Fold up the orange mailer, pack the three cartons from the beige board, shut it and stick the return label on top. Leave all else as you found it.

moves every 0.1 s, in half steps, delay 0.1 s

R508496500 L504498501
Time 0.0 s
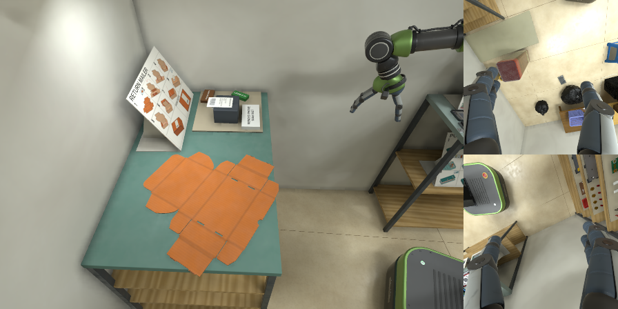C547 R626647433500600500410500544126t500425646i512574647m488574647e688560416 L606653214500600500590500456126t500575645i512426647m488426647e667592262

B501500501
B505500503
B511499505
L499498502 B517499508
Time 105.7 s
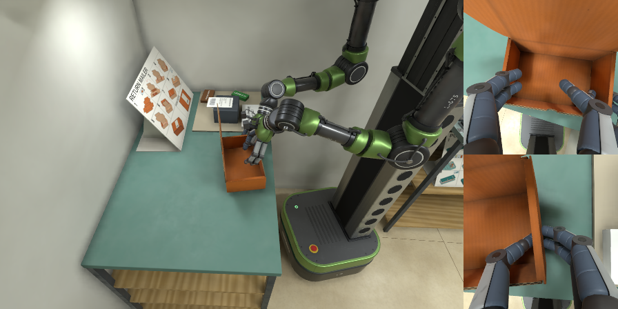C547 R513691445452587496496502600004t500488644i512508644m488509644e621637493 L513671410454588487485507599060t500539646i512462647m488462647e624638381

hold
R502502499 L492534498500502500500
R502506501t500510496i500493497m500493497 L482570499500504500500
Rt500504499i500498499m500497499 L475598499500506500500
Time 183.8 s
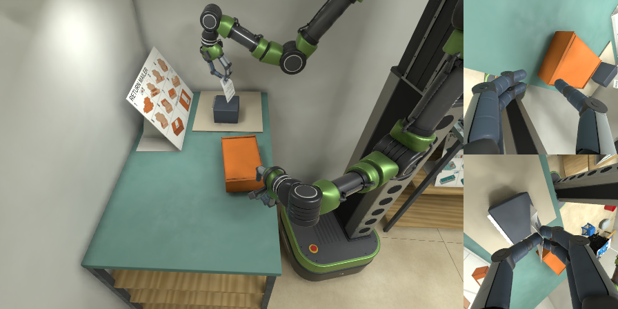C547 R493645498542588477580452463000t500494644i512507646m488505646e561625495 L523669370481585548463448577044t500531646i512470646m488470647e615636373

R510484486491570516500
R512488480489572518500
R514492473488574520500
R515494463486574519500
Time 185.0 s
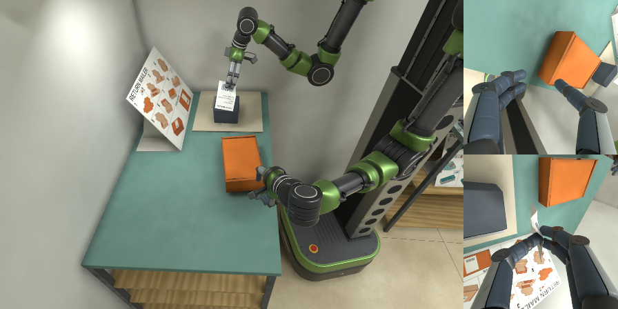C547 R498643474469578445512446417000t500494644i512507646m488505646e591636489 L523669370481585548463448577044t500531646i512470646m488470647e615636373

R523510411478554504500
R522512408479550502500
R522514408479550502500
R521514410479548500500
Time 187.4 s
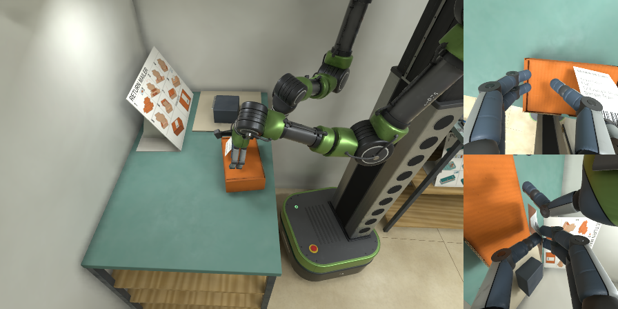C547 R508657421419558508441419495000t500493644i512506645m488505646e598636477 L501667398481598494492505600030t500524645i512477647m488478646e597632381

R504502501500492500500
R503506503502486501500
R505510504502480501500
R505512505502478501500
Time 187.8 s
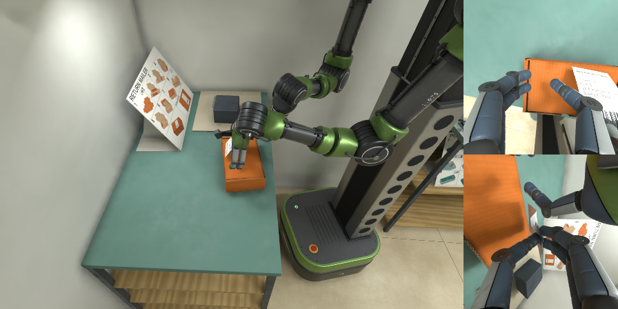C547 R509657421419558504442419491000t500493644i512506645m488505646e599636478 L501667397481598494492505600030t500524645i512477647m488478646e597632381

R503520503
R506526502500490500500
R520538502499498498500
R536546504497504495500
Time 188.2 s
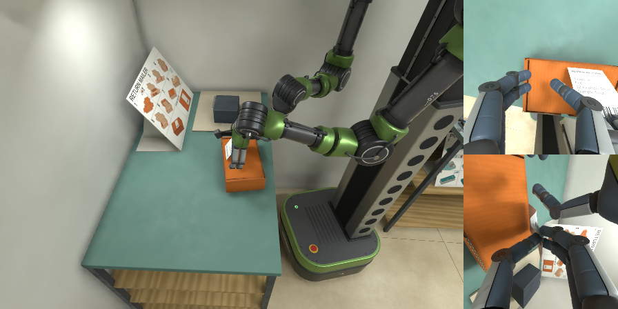C547 R509661421419558498442419487000t500493644i512506645m488505646e601637481 L501667398481598494492505600030t500524645i512477647m488478646e597632381

R545556504494508490500
R543562504496510486500
R532564503495510480500
R524560503496508478500
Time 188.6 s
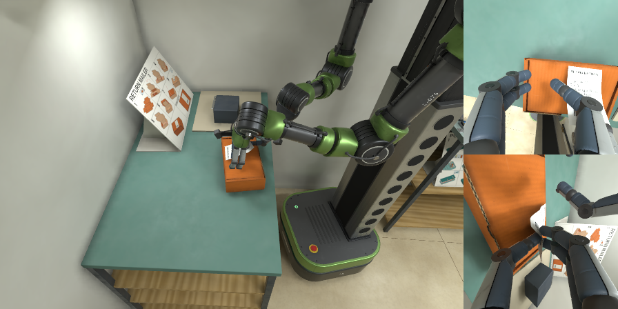C547 R516671421423564501437423492000t500493644i512506645m488505646e604637483 L501667398481598494492505600030t500524645i512477647m488478646e597632381

R514544502497506482500
hold
hold
hold
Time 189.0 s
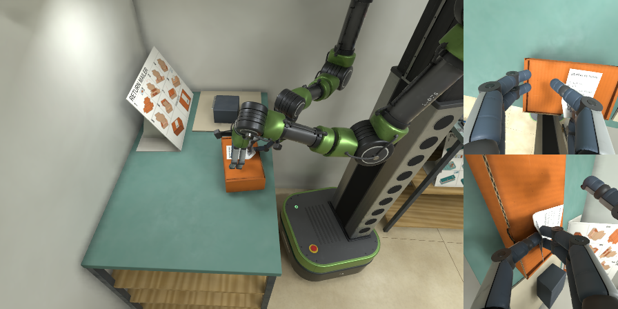C547 R517677421428569502431428495000t500493644i512506645m488505646e603637483 L501667398481598494492505600030t500524645i512477647m488478646e597632381

hold
hold
L498514545503500490500
L493528592506500479500
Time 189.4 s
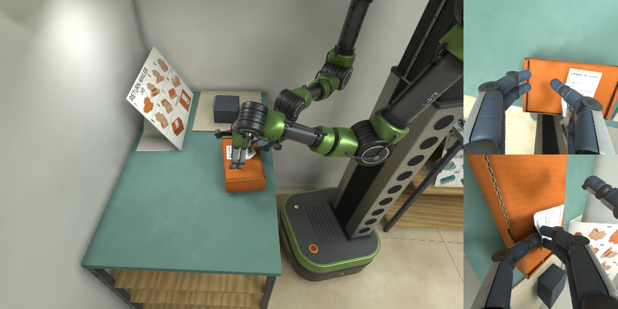C547 R518677421428569502431428495000t500493644i512506645m488505646e603637483 L501667399482598494492504600030t500524645i512477647m488478646e596632381

L489538626510500472500
L491542628510500472500
L495542600508500477500
R502502501 L498540566
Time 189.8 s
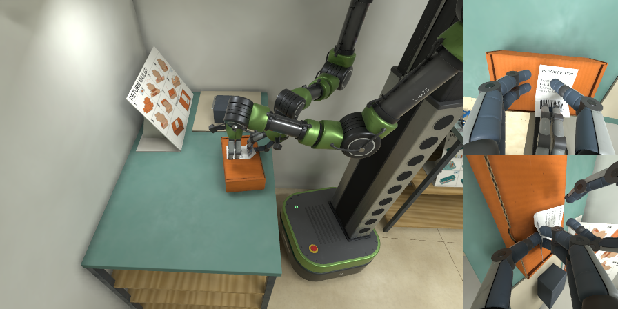C547 R517677421428569502431428495000t500493644i512506645m488505646e603637483 L499674418497600499492501600030t500524645i512477647m488478646e587628387

L501538534504500493500
L501536513
L501526504
Rt500505498i500494497m500495498 L502518501500500500500i500501500
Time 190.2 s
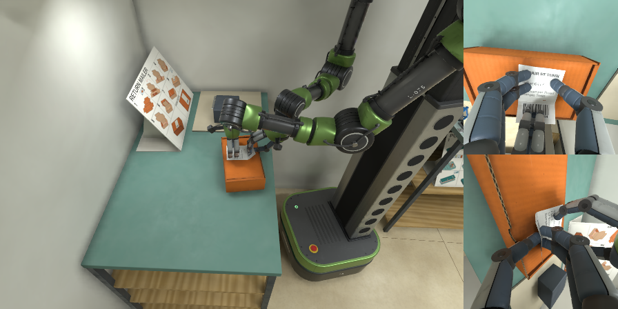C547 R518677421428569502431428495000t500493645i512506645m488505646e603637483 L499678422500600500492500600030t500524645i512476646m488478646e585627388

R498496501t500502499i500498499m500498499
R493494502t500499500i500501500m500501500 L502516501i500501501
R491494502t500498500i500502500m500502500 Li500499501
R491492502t500497500i500504500m500503500 Lt500497500i500502500m500502500
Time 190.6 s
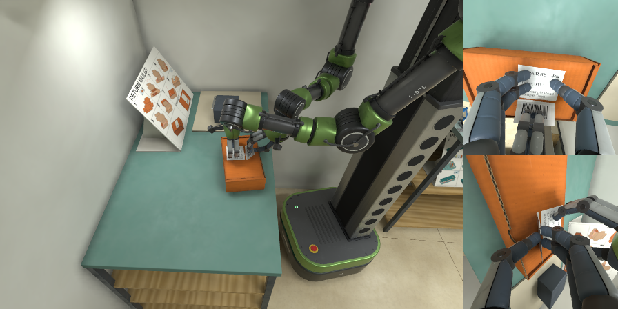C547 R517677421428569502431428495000t500492645i512507645m488507647e603637482 L499678422499600500492500600030t500523645i512476646m488477646e585627388

R493492502t500496500i500505500m500505500 Lt500494498i500505499m500505499
R493492502t500491500i500507501m500509500 Lt500492498i500506499m500506499
R503496503t500491500i500506501 Lt500493498
R513498504t500491500
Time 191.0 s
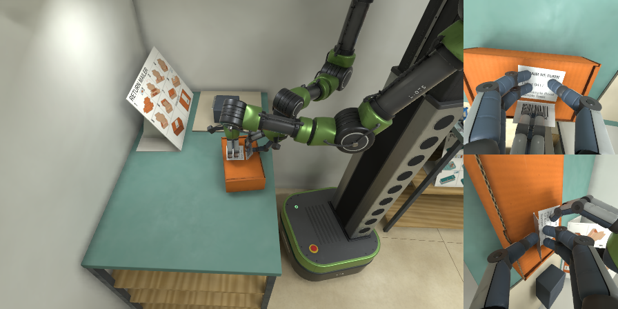C547 R516676421428569502431428495012t500485645i512514646m488514646e602637482 L499679422499600499492500600021t500517643i512478645m488481645e585627388

R522498504t500493501i500503501 Lt500501501i500503501m500501500
R526498505 Lt500503502m500499501
R530496504 Lt500505502i500500502m500498501
R532496505t500500499 Lm500497501
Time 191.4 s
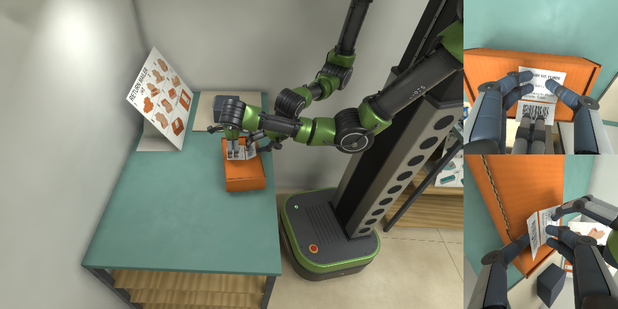C547 R518676422428569502431428495020t500479646i512516647m488516647e604637483 L499679422499600500492500600017t500516643i512481644m488482645e585627388

R527496501t500501500 Lt500506502
Lt500506502i500497502m500496501
Rt500502499
Rt500502499
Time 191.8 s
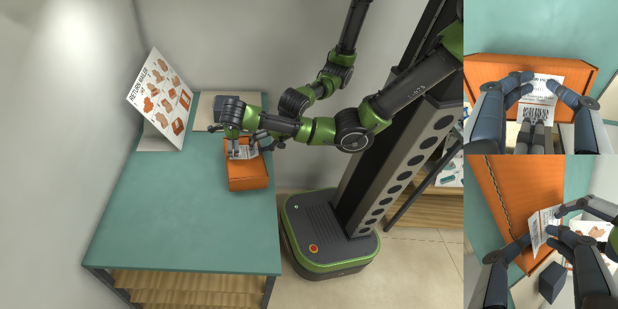C547 R521676422428569502431428495020t500479646i512516647m488516647e605637485 L499679422499600500492500600019t500517643i512482645m488481645e585627388

Rt500503498 Lt500506502i500496502
hold
Rt500503499 L502516499
Rt500503499 L501520498
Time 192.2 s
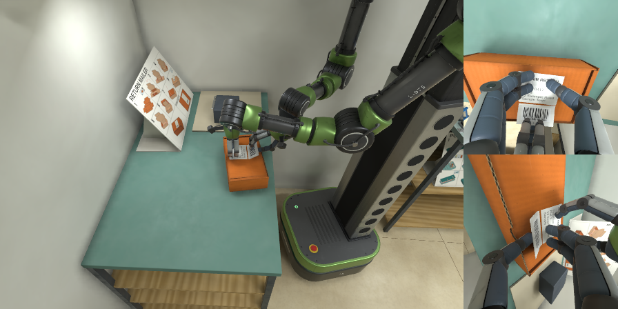C547 R521676422428569502431428495018t500481645i512516647m488516647e605637485 L499679422499600500492500600019t500517643i512482645m488481645e585627388

R507496498 L501524498
R511496499
R513496499t500502499
R515494500
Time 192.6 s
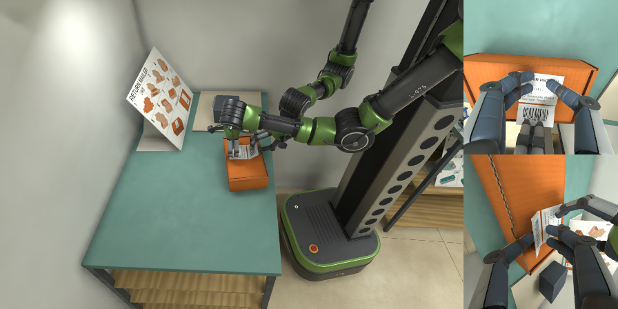C547 R522676422428569502431428495017t500482646i512516647m488516647e605637485 L499679422499600500492500600019t500517643i512482644m488481645e585627388

R516492500
R519492499
R521492500t500503498
R521490500t500502499
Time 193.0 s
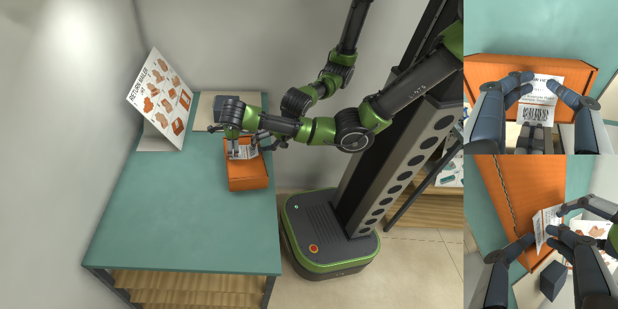C547 R524675422428569502431428495016t500484645i512516647m488516647e606637486 L499679422499600500492500600019t500517643i512482644m488481645e585627388

R514496502t500499500
R510498503t500498501
R508500502
hold
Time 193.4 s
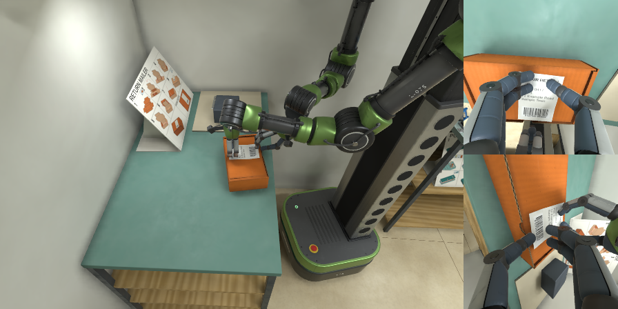C547 R526674422428569502431428495016t500483645i512516647m488516647e607638487 L499679422499600500492500600019t500517643i512482644m488481645e585627388

hold
hold
hold
hold
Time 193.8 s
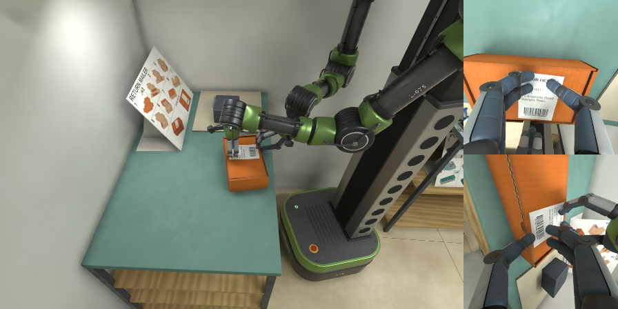C547 R527674422428569502431428495017t500482645i512516647m488516647e607638487 L499679422499600500492500600019t500517643i512482644m488481645e585627388

hold
R496502499
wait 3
R516500502
R534500503i500499500
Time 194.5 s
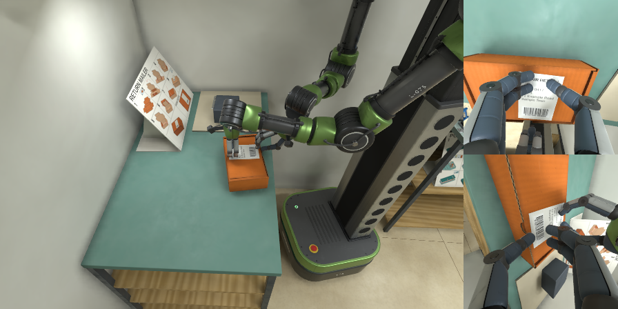C547 R527674422428569502431428495017t500482645i512516647m488516647e607638487 L499679422499600500492500600019t500517643i512482644m488481645e585627388

R546506507500498500500t500501500
R545516509
R534536512497494497500
R521554512495492495500
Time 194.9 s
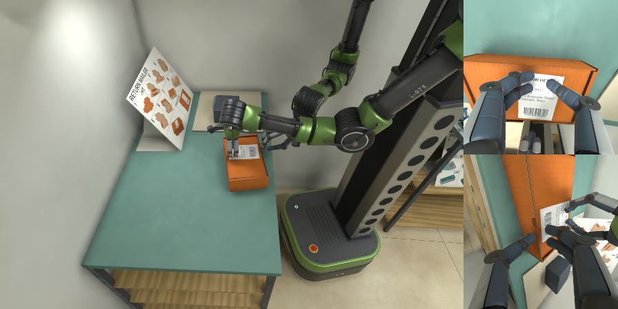C547 R534676423428569501431428494015t500483645i512515647m488516647e611638492 L499679422499600500492500600019t500517643i512482644m488481645e585627388

R511568513493490494500
R503568511493490494500 L507524498
R492556508495492495500 L519522499
R480536505497494497500 L537520500
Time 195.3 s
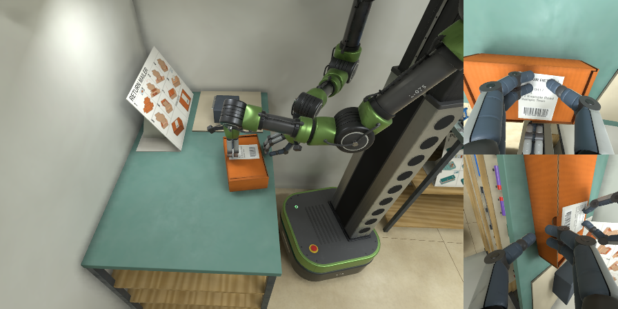C547 R535687425430571495429430493015t500483645i512515647m488516647e613637495 L499679422498600500492500600019t500517643i512482644m488481645e585627388

R481520501 L553520503499498498500
L564518501
Ri500501500m500500501 L568516503499498496500
R494504500 L566516502
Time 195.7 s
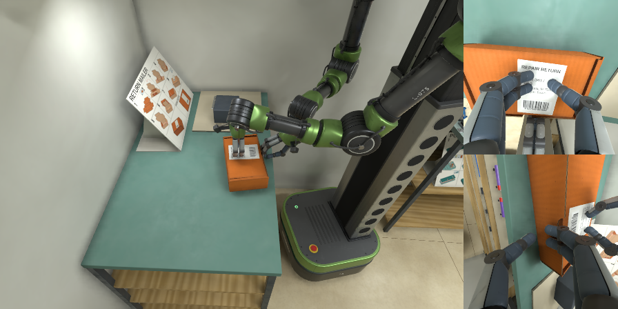C547 R533689425430571493429430492015t500483645i512515647m488515646e613637495 L506679423498600500491500600023t500520644i512481645m488480645e593631388

Rm500500501 L562514503
L560512502499498496500
L562510503
L558510502
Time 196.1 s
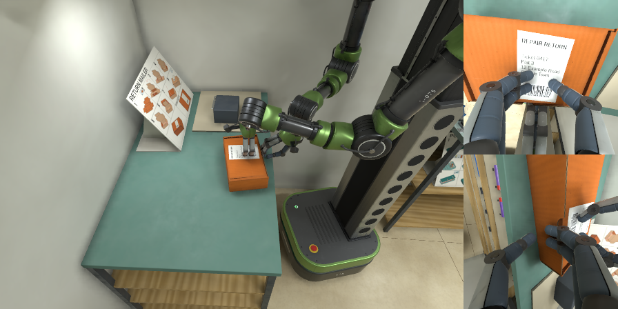C547 R533688425430571493429430492015t500483645i512515646m488515646e613637495 L515679424499600500490500600025t500521644i512480645m488479645e601633386

L544510500
L527510499
hold
hold
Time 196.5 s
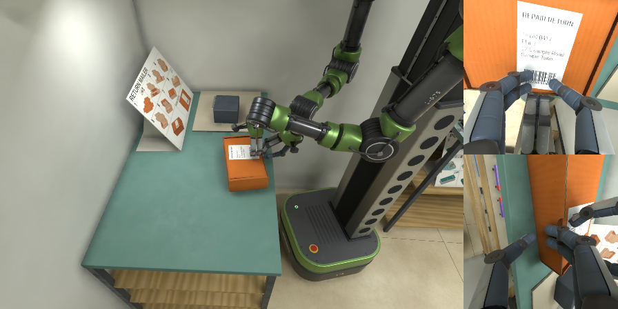C547 R533688425430571493429430492015t500483645i512515646m488515647e613637495 L520679424499600500490500599026t500522645i512480646m488478646e605635386

Rm500501500
L505508497
R506500502 L504494493500500500500t500503501i500497501m500498501
R521494506i500502501m500502501 L506470487499500502500t500509501i500491501m500492501
R536476512t500493500i500509500m500510501 L505440466498500508500t500515501i500485501m500486501
R546450519i500508500m500509500 L506410435493500517500t500515500i500485500m500486500
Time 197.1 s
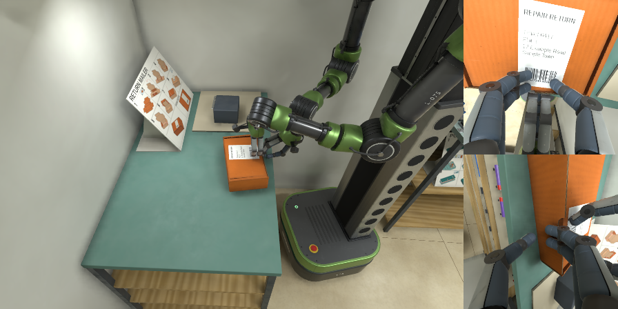C547 R534688425430572493429430492016t500483645i512516647m488516647e614637496 L520677423499600500490500599035t500527645i512475647m488475647e606635385

R549426526i500506500m500506500 L510394405491500524500t500510500
R546408530t500497500 L512388383488500528500
R534416526 L511404395489500526500
R520444518 L507440429m500499500
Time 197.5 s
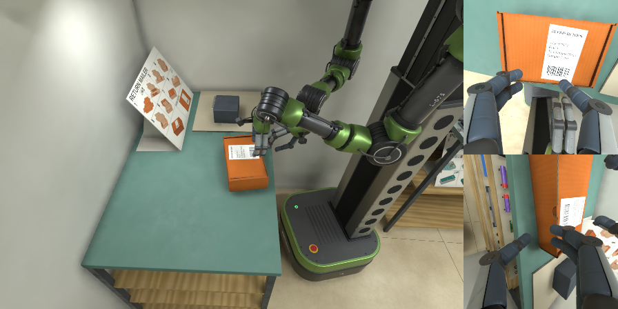C547 R542677429431572493429430492030t500476645i512523647m488523647e618636502 L521661408486599496490503599059t500539646i512463646m488463647e611636382

hold
hold
L501496498
R504498501
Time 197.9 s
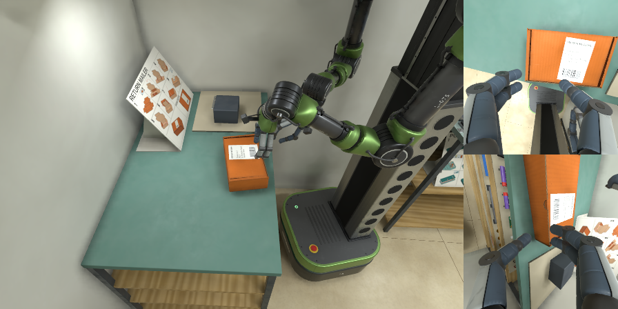C547 R543672431431572493428431492030t500476645i512523647m488523647e618636502 L521655402481598493490505599059t500539646i512462646m488463647e612636381

hold
hold
R502500501
hold
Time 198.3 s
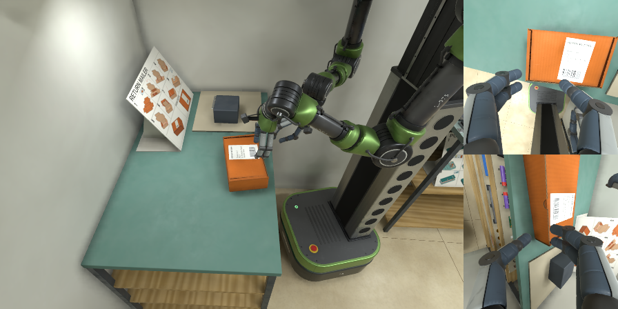C547 R543672431431572493429430492030t500476645i512523647m488523647e618636502 L521655402481598493490505599059t500539646i512462646m488463647e611636381

hold
hold
L502500501
hold
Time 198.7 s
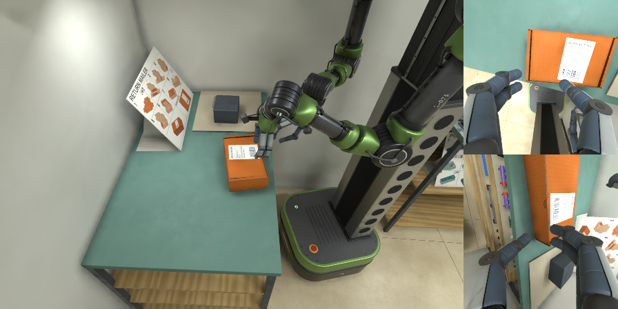C547 R543672431431572493429430492030t500476645i512523647m488523647e618636502 L521655402481598493490505599059t500539646i512462646m488463647e611636381

hold
hold
hold
hold
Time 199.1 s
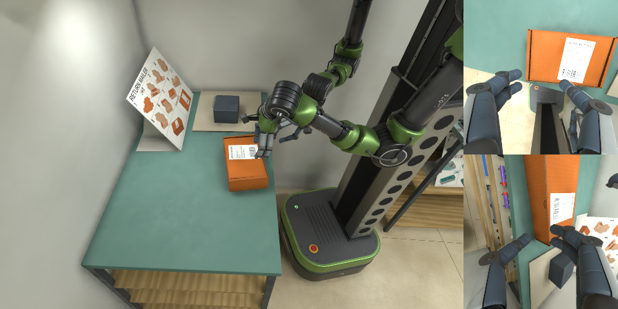C547 R543672431431572493429430492030t500476645i512523647m488523647e618636502 L521655402481598493490505599059t500539646i512462646m488463647e611636381

done
